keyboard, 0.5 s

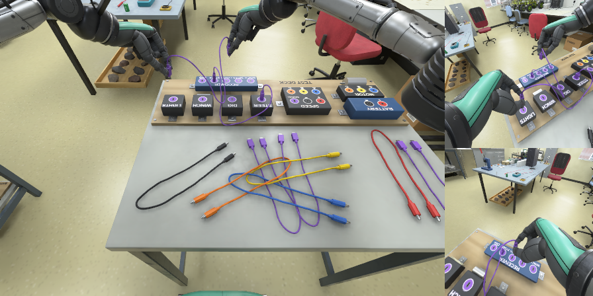R 24 256 591, -50 87 -3, -14 -4 99, 1, tips 13 36 124, 16 59 126, 7 45 63, -10 43 56, -22 42 51. L -140 256 474, 47 88 -3, -18 6 -98, 1, tips 13 -35 124, 16 -59 125, 7 -45 63, -10 -43 56, -22 -42 51. Base. Head 0 40. Camera 400, 0 77 64, 100 0 0

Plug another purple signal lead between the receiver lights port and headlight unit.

R> a1 f58 k2 e7 j2 x1 thumb -1 -9 4 index -1 9 5 L> f49 w1 k2 q7 l2 x1 thumb -1 9 4 index -2 -9 4 middle 0 0 1 ring 0 1 1
